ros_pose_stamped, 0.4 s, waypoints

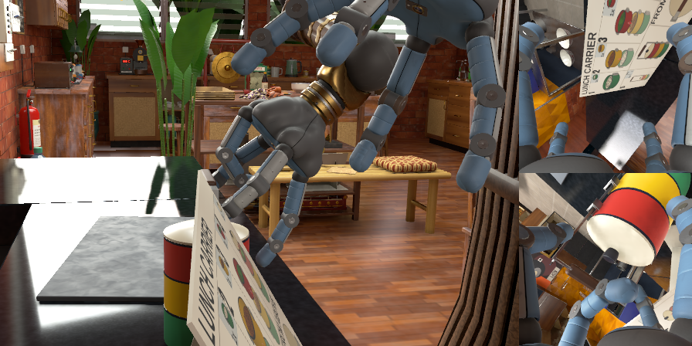R 540 395 203, 73 12 -67, -16 99 1, 124, tips 0 -70 179, 109 0 179, 0 74 180, 26 0 113. L 413 703 355, 54 29 -79, -27 -83 -49, 195, tips 0 110 179, 110 0 179, 0 -110 179, -110 0 179. Camera 509 1239 404, -3 -98 -19, -100 3 2
right_pose: {position: {x: 0.5398, y: 0.3953, z: 0.2027}, orientation: {x: -0.071, y: 0.911, z: 0.037, w: 0.405}}
right_gripper: {position: 0.1236}
right_thumb: {thumb_x: 0.0000, thumb_y: -0.0696, thumb_z: 0.1787}
right_index: {index_x: 0.1094, index_y: 0.0000, index_z: 0.1790}
right_middle: {middle_x: 0.0004, middle_y: 0.0736, middle_z: 0.1798}
right_ring: {ring_x: 0.0256, ring_y: 0.0000, ring_z: 0.1129}
left_pose: {position: {x: 0.4133, y: 0.7026, z: 0.3548}, orientation: {x: -0.925, y: 0.200, z: -0.245, w: 0.209}}
left_gripper: {position: 0.1954}
left_thumb: {thumb_x: 0.0000, thumb_y: 0.1097, thumb_z: 0.1788}
left_index: {index_x: 0.1098, index_y: 0.0000, index_z: 0.1788}
left_middle: {middle_x: 0.0000, middle_y: -0.1097, middle_z: 0.1788}
left_ring: {ring_x: -0.1098, ring_y: 0.0000, ring_z: 0.1788}

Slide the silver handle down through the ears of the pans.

right_pose: {position: {x: 0.5403, y: 0.3959, z: 0.2028}, orientation: {x: -0.071, y: 0.911, z: 0.037, w: 0.405}}
right_gripper: {position: 0.1701}
right_thumb: {thumb_x: 0.0000, thumb_y: -0.0947, thumb_z: 0.1769}
right_middle: {middle_x: 0.0004, middle_y: 0.0905, middle_z: 0.1790}
right_ring: {ring_x: 0.0256, ring_y: 0.0000, ring_z: 0.1128}
